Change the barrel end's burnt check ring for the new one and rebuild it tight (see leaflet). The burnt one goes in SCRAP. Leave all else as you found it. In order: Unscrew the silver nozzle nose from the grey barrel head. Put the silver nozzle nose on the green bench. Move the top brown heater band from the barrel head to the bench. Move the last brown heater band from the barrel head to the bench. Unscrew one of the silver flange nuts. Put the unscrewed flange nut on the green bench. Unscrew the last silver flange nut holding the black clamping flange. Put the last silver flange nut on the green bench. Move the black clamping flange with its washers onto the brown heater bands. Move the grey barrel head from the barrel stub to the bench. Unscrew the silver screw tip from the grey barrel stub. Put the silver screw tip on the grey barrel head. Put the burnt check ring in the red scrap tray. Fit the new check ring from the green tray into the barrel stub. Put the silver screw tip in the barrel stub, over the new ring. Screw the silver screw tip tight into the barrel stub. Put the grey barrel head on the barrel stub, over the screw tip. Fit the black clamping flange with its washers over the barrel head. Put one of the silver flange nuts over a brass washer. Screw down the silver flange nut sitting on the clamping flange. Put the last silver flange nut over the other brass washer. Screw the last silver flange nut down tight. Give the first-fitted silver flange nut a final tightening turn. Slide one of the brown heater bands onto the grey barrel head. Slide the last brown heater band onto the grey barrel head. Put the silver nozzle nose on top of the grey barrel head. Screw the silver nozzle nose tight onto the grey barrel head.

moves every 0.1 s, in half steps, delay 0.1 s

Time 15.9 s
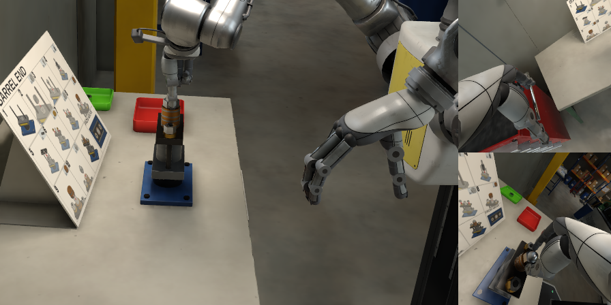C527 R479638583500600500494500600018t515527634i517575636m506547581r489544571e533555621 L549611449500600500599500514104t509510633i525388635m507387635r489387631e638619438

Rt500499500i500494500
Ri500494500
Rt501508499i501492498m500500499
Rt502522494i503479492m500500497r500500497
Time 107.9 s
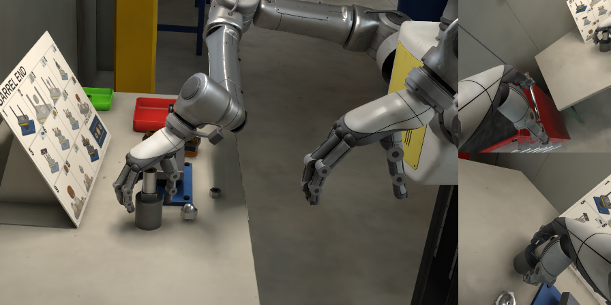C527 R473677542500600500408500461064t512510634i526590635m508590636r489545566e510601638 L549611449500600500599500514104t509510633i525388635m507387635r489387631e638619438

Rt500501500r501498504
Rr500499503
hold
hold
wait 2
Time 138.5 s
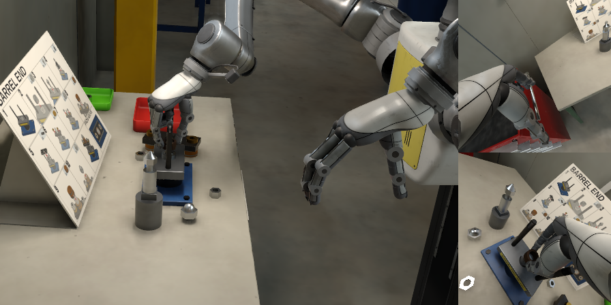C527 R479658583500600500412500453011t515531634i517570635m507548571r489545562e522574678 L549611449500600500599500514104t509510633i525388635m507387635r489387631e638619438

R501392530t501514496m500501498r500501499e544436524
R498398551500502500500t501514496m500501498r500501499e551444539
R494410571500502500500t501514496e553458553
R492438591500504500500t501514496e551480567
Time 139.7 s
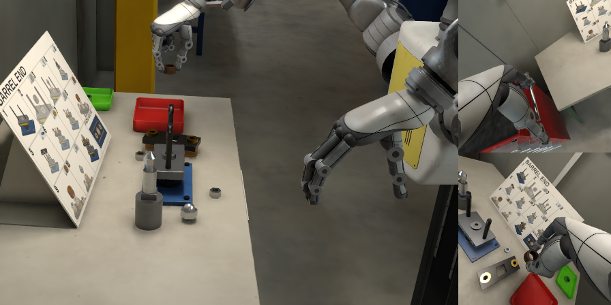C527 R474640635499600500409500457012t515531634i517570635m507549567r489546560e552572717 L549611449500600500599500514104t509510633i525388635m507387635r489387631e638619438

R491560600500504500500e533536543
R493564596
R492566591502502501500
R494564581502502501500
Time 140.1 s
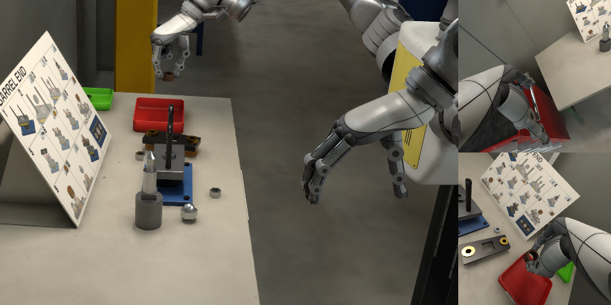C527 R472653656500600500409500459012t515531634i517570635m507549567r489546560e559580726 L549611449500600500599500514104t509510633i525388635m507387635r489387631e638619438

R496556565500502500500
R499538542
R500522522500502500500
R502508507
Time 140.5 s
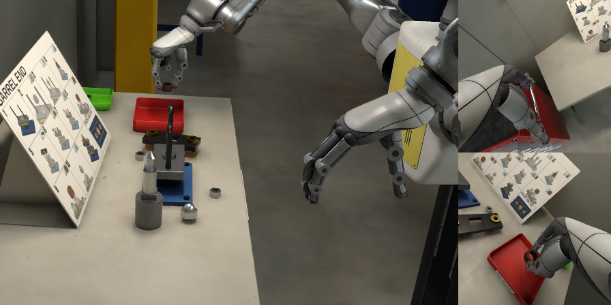C527 R471664668500600500408500460012t515531634i517570635m507549567r489546560e561584729 L549610449500600500599500514104t509510633i525388635m507387635r489387631e638619438

hold
hold
hold
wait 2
R501500498
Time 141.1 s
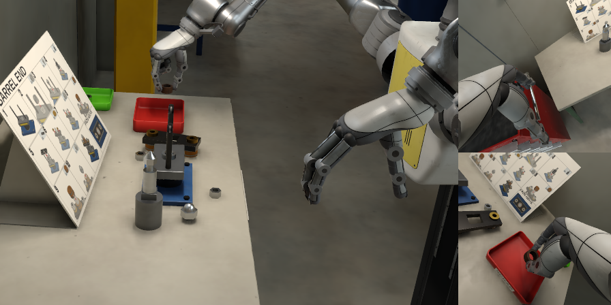C527 R471664668500600500408500461012t515531634i517570635m507549567r489546560e561584729 L549611449500600500599500514104t509510633i525388635m507387635r489387631e638619438

hold
hold
hold
R490516503
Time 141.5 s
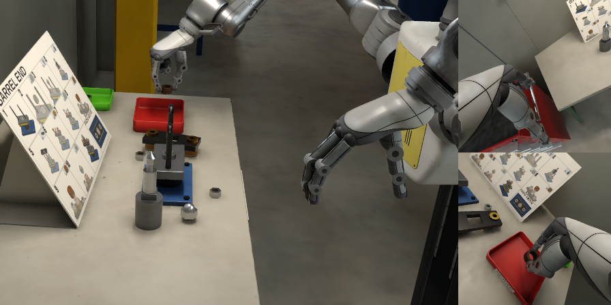C527 R470665668500600500408500461012t515531634i517570635m507549567r489546560e561584729 L549611449500600500599500514104t509510633i525388635m507387635r489387631e638619438

R481540504
R486568503
R495582502e469532492
R501572503
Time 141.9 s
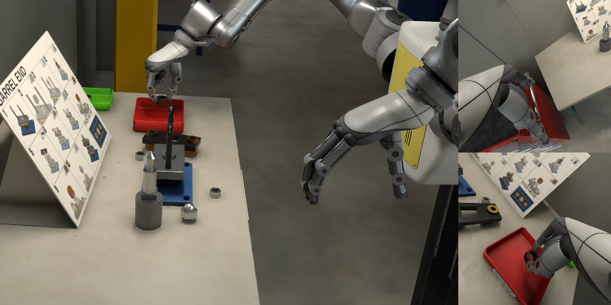C527 R467677668501600500408501461012t515531634i517570635m507549567r489546560e555589727 L549611449500600500599500514104t509510633i525388635m507387635r489387631e638619438

R504552501
R504528501
R502510501t502510497i501489497
Rt501504499i500496499
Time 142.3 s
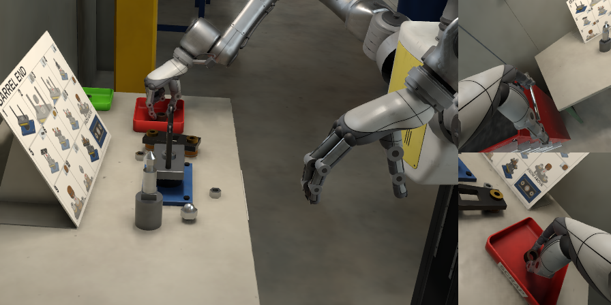C527 R467685668500600500408500461012t515531634i517570635m507549567r489546560e553593727 L549610449500600500599500514104t509510633i525388635m507387635r489387631e638619438

R502500501t500499500i500501500
hold
Rt500499500
Ri500501500
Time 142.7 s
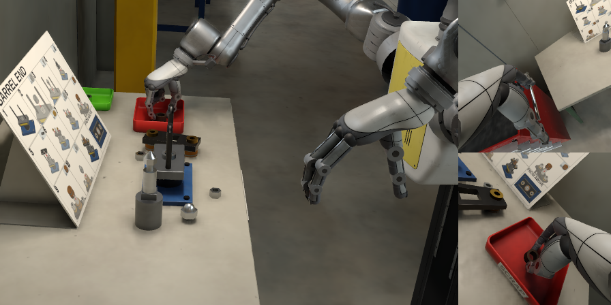C527 R467685668500600500408500461015t515529634i517572636m507549567r489546560e553593727 L549611449500600500599500514104t509510633i525388635m507387635r489387631e638619438

Rt499497500i500503500
Rt499493500i500507500m500499504r500499503
Rt499494500m500498507r500499506
Ri499504500m500499509r500499507
Rt500499500i499501500m500499508r500499506
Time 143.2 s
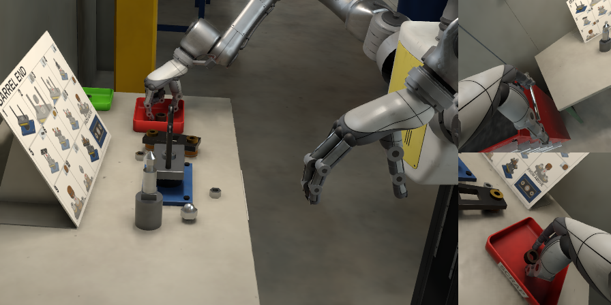C527 R467685668500600500408500461023t514523634i517578636m507547574r489545565e553593727 L549611449500600500599500514104t509510633i525388635m507387635r489387631e638619438

R502496501m500500506r500499505
R502482501r500499504
R502466501r500499503
R502450501
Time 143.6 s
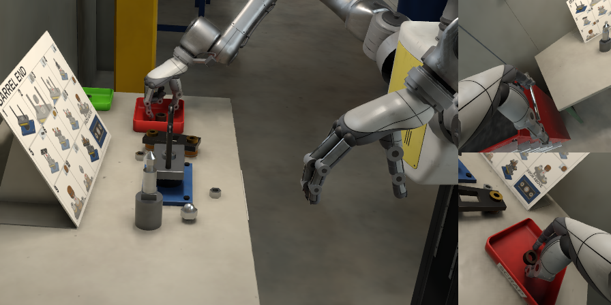C527 R467682668500600500408500461024t514523634i516579636m507547580r489544571e554591727 L549611449500600500599500514104t509510633i525388635m507387635r489387631e638619438

R499446502
R482458508500506500500
R459478518500512500500
R428492530500520500500e461494472
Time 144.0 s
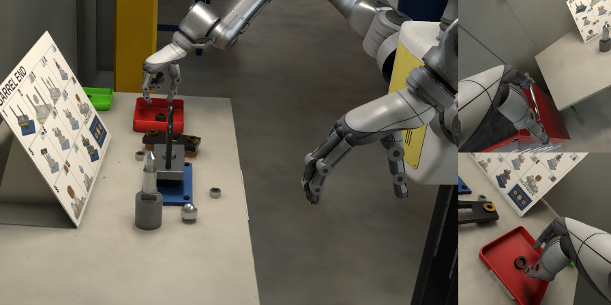C527 R463674670500600500406500465024t514523634i516579636m507547580r489543571e554588726 L550611449500600500599500514104t509510633i525388635m507387635r489387631e638619438

R408498539500526500500e447496460
R398498542500528500500
R395500545501530503500
R395502545501530503500
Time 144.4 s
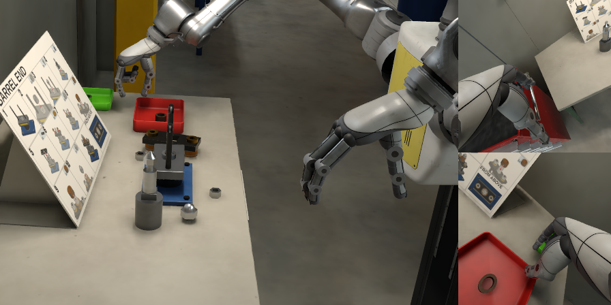C527 R442674678501600499401501484024t514523634i516579636m507547580r489543571e542588717 L549611449500600500599500514104t509510633i525388635m507387635r489387631e638619438

R396504546501530503500
R400504543503530503500e430526432
R405506540503528503500
R426508531503522503500
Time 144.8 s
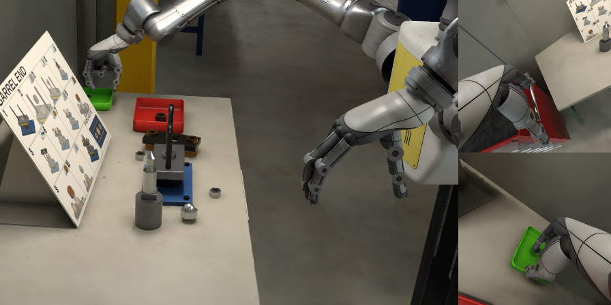C527 R421675687501600499400501504024t514523634i516579636m507547580r489543571e528594704 L549611449500600500599500514104t509510633i525388635m507387635r489387631e638619438

R450508524501516503500
R475506514
R493502508
R500500504504502501500
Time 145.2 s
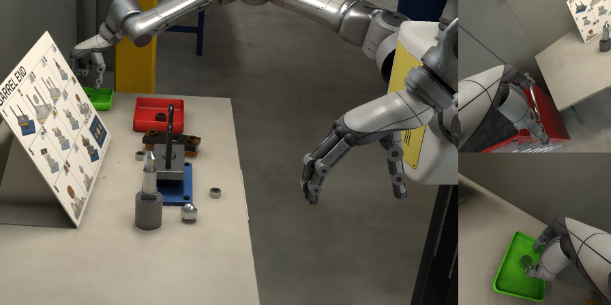C527 R414677690500600499401500511024t514523634i516579636m507547580r489543571e524598699 L549611449500600500599500514104t509510633i525388635m507387635r489387631e638619438

hold
hold
hold
R504514501
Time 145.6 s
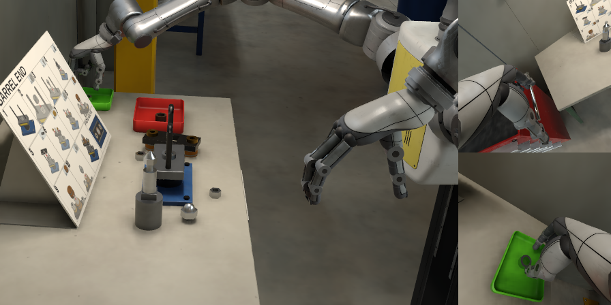C527 R414677690500600500401500512024t514523634i516579636m507547580r489543571e523598698 L549611449500600500599500514104t509510633i525388635m507387635r489387631e638619438

R503530503
R503538503
R502534501t500502500i500497500
R502522501t501505500i500494500
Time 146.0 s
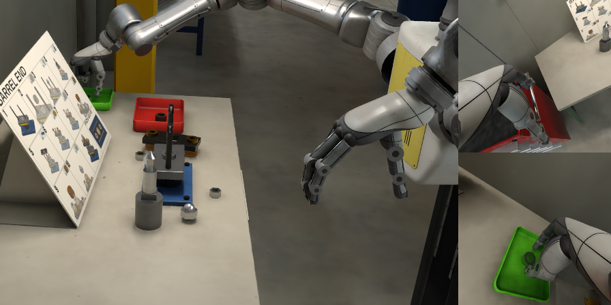C527 R414684691500600501401500512023t514523634i516578636m507547580r489543571e522602698 L549611449500600500599500514104t509510633i525388635m507387635r489387631e638619438

R502510501i500494500
Rt501505500i500494500
Rt501504500i500494500
Rt500504500i500494500
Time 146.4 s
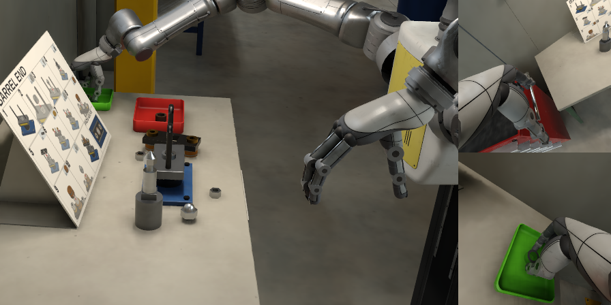C527 R414685691500600501401500512014t515528634i516572636m507547580r489543571e522603698 L549611449500600500599500514104t509510633i525388635m507387635r489387631e638619438

Rt500501500i500496499
Rt500507498i501492497m500500499r500500498
Rt501513497i502487496m500500496r500500497
Rt501515496i502486496r500500497
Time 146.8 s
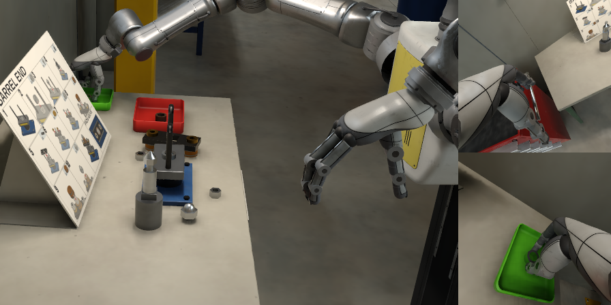C527 R414685691500600501401500512013t515529634i516569635m507547579r489543570e522603698 L549611449500600500599500514104t509510633i525388635m507387635r489387631e638619438

Rt501516496r500500497
Rt501516496m500500497r500500497
Rt501515496i502486496m500500497r500500497
R504496501t501515496m500500497r500500497
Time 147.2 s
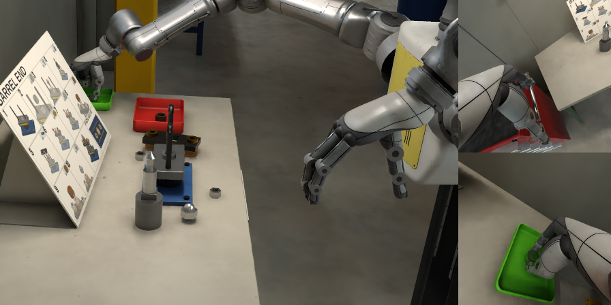C527 R414685691500600501401500512012t515530634i516569635m507547574r489544566e522603698 L549611449500600500599500514104t509510633i525388635m507387635r489387631e638619438

R504490501t501515496m500500497r500501497
R505480498500498500500t501515496m500500497r500501497
R513466484500496500500t501515496m500500497r500501497e503474499
R522450466500494500500t501515496m500500497r500501498e511458504
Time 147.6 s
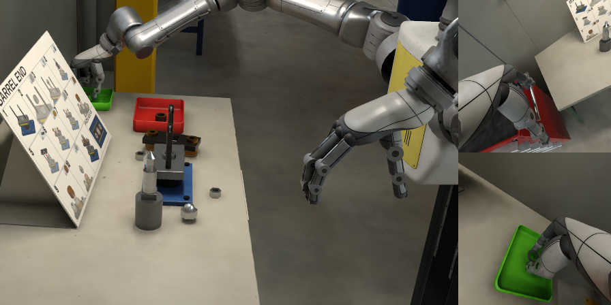C527 R415682689500600501401500511012t515530634i516569635m507547571r489545562e523600699 L549611449500600500599500514104t509510633i525388635m507387635r489387631e638619438

R534434447500490500500t501514496m500501498r500501498e521448512
R545426434498488499500t501514496r500501499e528444517
R551424425498488499500t501514496m499502499r500501499e525444512
R549426423498488499500t501514496e523448507
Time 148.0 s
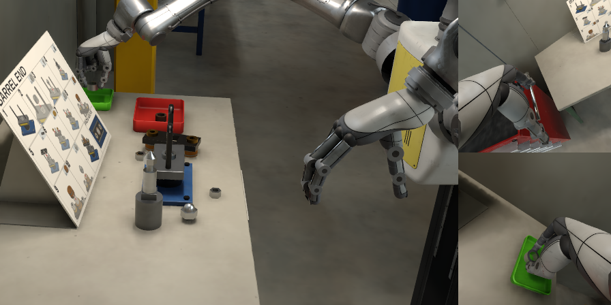C527 R423667676499600500400499503013t515530634i516569635m507548568r489546560e529588703 L549611449500600500599500514104t509510633i525388635m507387635r489387631e638619438

R550428421501488498500t501514496e521452502
R550430421501488498500t501514497e518456498
R551432419499488497500t500514497e517460496
R553434418499488497500t500514497e514462492
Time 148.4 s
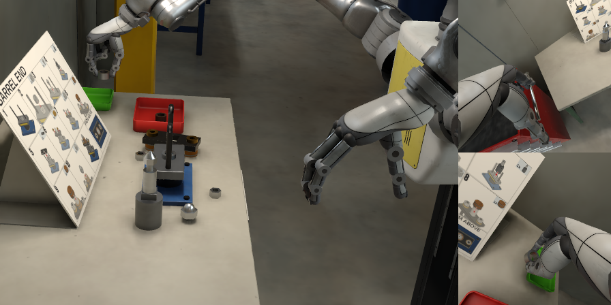C527 R433653659499600501400499495013t515529634i516569635m507549568r489546560e534578703 L549611449500600500599500514104t509510633i525388635m507387635r489387631e638619438

R553436418498486499500t500515496e513460488
R554438416498486499500t500515496
R555442414499488497500t500515496
R556446412501488498500t500515496
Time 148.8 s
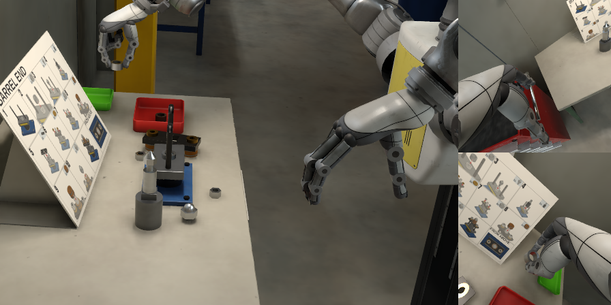C527 R444640641499600500401499486013t515530634i516569635m507549568r489546560e537570702 L549611449500600500599500514104t509510633i525388635m507387635r489387631e638619438

R556448410501488498500t500515496
R556452410499488497500t500515496e500466468
R559458409499486497500t500515496e499464463
R560464407500486500500t500515496e496468460
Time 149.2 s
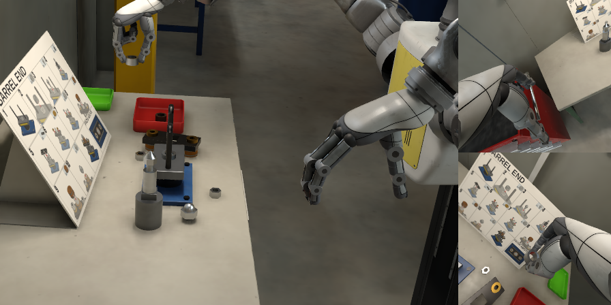C527 R456630622500600500403500477013t515530634i516569635m507549568r489546560e538563696 L549611449500600500599500514104t509510633i525388635m507387635r489387631e638619438

R560474407500488500500t500515496e491474458
R560488405498488499500t500515496e486480454
R560506405498488499500t500515496e481486450
R559524409498488499500t500515496e475496448
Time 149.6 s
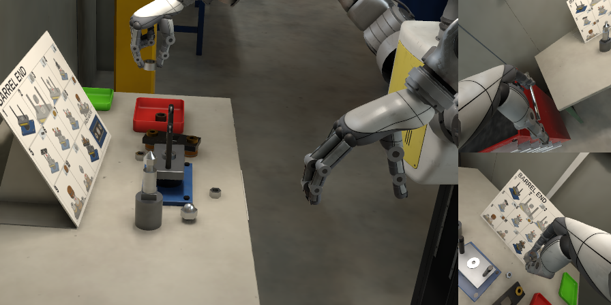C527 R468628601499600500405499468013t515530634i516569635m507549568r489546560e536558687 L549611449500600500599500514104t509510633i525388635m507387635r489387631e638619438

R551548419500488500500t500515496e468510449
R543572433500488500500t500515496e462526455
R534592451498488499500t500515496e455544466
R524600466498488499500t500515496e454556476
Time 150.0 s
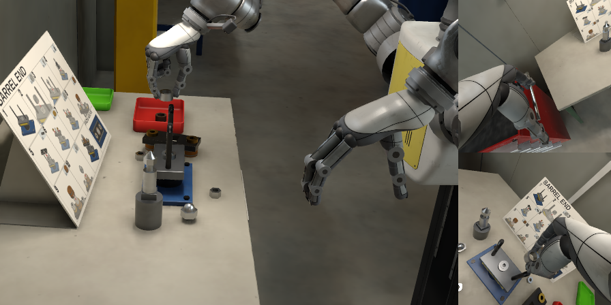C527 R477642586499600501408500460013t515530634i516569635m507549568r489546560e528563677 L549611449500600500599500514104t509510633i525388635m507387635r489387631e638619438

R516600481498488499500t500515496e456564485
R510590491498490499500t500515496e464562493
R505564498498492499500t500515496
R502538501t500515496
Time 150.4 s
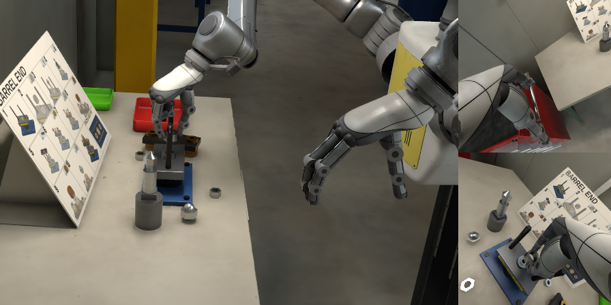C527 R479661583500600501411500454013t515530634i516569635m507549568r489546560e521574675 L549611449500600500599500514104t509510633i525388635m507387635r489387631e638619438

R501522503t500515496
R501514503t500515496
R501506503500498500500t500515496
Rt500515496
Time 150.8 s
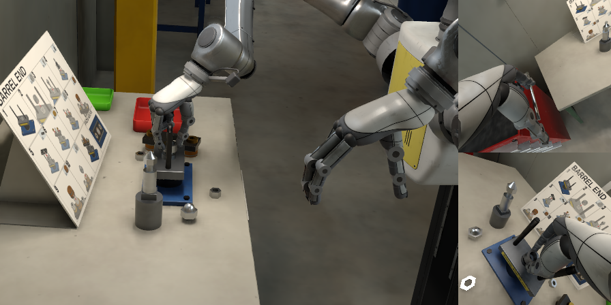C527 R479665583500600500412500453013t515530634i516569635m507549568r489546560e520577675 L549611449500600500599500514104t509510633i525388635m507387635r489387631e638619438

Rt500515496
Rt500515496
Rt500515496
Rt500515496
Rt500515496
R502498505t500515496
Rt500515496
Rt500515496
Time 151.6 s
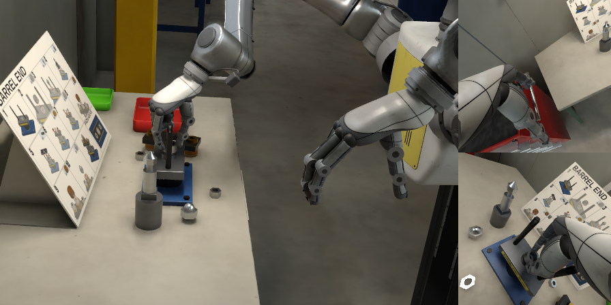C527 R479665583500600501412500452013t515530634i516569635m507549568r489546560e520577676 L549611449500600500599500514104t509510633i525388635m507387635r489387631e638619438

Rt500515496
Rt500515496
R500500500t500515496
R500502500t500515496
R500506500t500515496
R501508503t500515496
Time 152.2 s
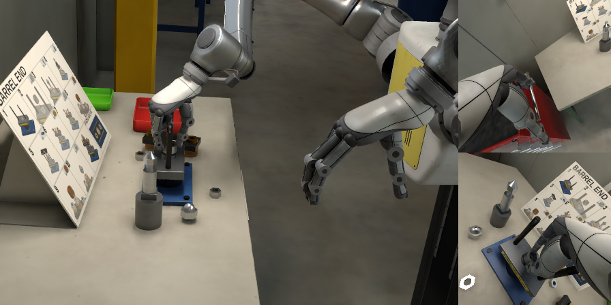C527 R479665583500600501412500452013t515530634i516569635m507549568r489546560e519578675 L549611449500600500599500514104t509510633i525388635m507387635r489387631e638619438

R501508503t500515496
Rt500515496
Rt500515496
Rt500515496
Rt500515496
